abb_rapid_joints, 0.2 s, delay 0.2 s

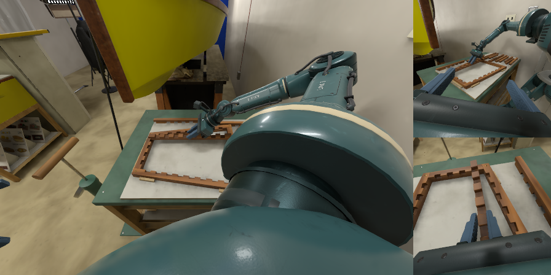R joints 26 99 -57 114 -56 15 -55, 422 -395 70, 63 38 -68, 60 -79 11, 19. L joints 35 28 -18 89 -58 89 -77, 446 97 216, -25 -97 -7, -94 26 -21, 110. Torso joints 341. Base. Head -53 43. Camera 79 -66 493, 44 -58 -69, -80 -60 0
T_ROB_R: MoveAbsJ [25.6,99.4,-57.2,113.9,-55.8,14.8,-55.3], vmax, fine, tool0;
T_ROB_R: g_MoveTo 19.2;
T_ROB_L: MoveAbsJ [35.5,27.9,-18.3,88.6,-58.1,89.2,-77.4], vmax, fine, tool0;
T_ROB_L: g_MoveTo 110.0;
Set_torso [340.8];
Set_base [0.0,0.0,0.0];
Set_head [-53.0,43.4];

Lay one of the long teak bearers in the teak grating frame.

T_ROB_R: MoveAbsJ [24.6,98.8,-56.8,113.8,-57.5,13.9,-54.4], vmax, fine, tool0;
T_ROB_R: g_MoveTo 0.0;
